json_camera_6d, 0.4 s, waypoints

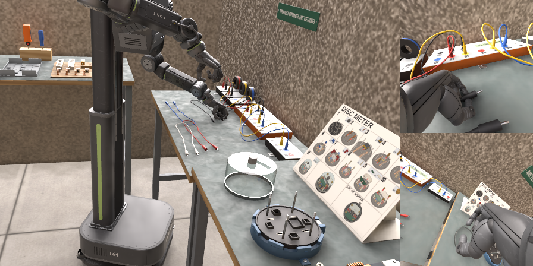R 32 -174 1340, -8 91 40, 100 7 5, 12, tips 14 22 91, 14 57 92, 5 37 62, -8 34 55, -18 33 50. L 113 -65 1988, 14 99 -9, -91 10 -40, 2, tips 15 -27 90, 16 -47 91, 5 -36 60, -8 -34 54, -18 -33 49. Base. Camera 731, 8 -91 -40
{"right": {"position": [0.032, -0.174, 1.340], "rotation": [-0.015, -0.407, 0.913, 0.997, 0.067, 0.046], "gripper": 0.012, "thumb": [0.014, 0.022, 0.091], "index": [0.014, 0.057, 0.092], "middle": [0.005, 0.037, 0.062], "ring": [-0.008, 0.034, 0.055], "little": [-0.018, 0.033, 0.050]}, "left": {"position": [0.113, -0.065, 1.988], "rotation": [0.383, -0.137, -0.914, -0.913, 0.096, -0.397], "gripper": 0.002, "thumb": [0.015, -0.027, 0.090], "index": [0.016, -0.047, 0.091], "middle": [0.005, -0.036, 0.060], "ring": [-0.008, -0.034, 0.054], "little": [-0.018, -0.033, 0.049]}, "base": [0.000, 0.000, 0.000]}

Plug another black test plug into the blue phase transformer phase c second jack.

{"right": {"position": [0.032, -0.174, 1.340], "rotation": [-0.015, -0.406, 0.914, 0.997, 0.067, 0.046], "gripper": 0.012, "thumb": [0.014, 0.021, 0.091], "index": [0.015, 0.057, 0.092], "middle": [0.005, 0.037, 0.062], "ring": [-0.008, 0.033, 0.055], "little": [-0.018, 0.033, 0.050]}, "left": {"position": [0.115, -0.080, 1.982], "rotation": [0.383, -0.137, -0.914, -0.913, 0.096, -0.397], "gripper": 0.000, "thumb": [0.015, -0.030, 0.090], "index": [0.016, -0.044, 0.090], "middle": [0.005, -0.036, 0.056], "ring": [-0.008, -0.034, 0.051], "little": [-0.017, -0.033, 0.047]}, "base": [0.000, 0.000, 0.000]}
